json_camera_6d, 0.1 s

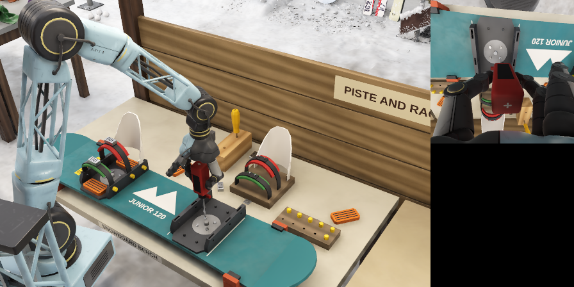R -42 114 1603, 1 80 60, -79 -36 49, 34, tips 0 -27 174, 30 106 172, 0 30 178, -30 95 176. Base. Camera 1239, -6 -81 -58
{"arm": {"position": [-0.042, 0.114, 1.603], "rotation": [-0.609, 0.482, -0.630, -0.793, -0.355, 0.495], "gripper": 0.034, "thumb": [0.000, -0.027, 0.174], "index": [0.030, 0.106, 0.172], "middle": [0.000, 0.030, 0.178], "ring": [-0.030, 0.095, 0.176]}, "base": [0.000, 0.000, 0.000]}

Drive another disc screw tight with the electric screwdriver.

{"arm": {"position": [-0.041, 0.120, 1.607], "rotation": [-0.610, 0.478, -0.632, -0.793, -0.355, 0.496], "gripper": 0.020, "thumb": [0.000, 0.007, 0.158], "index": [0.030, 0.108, 0.171], "middle": [0.000, -0.026, 0.147], "ring": [-0.030, 0.095, 0.177]}, "base": [0.000, 0.000, 0.000]}
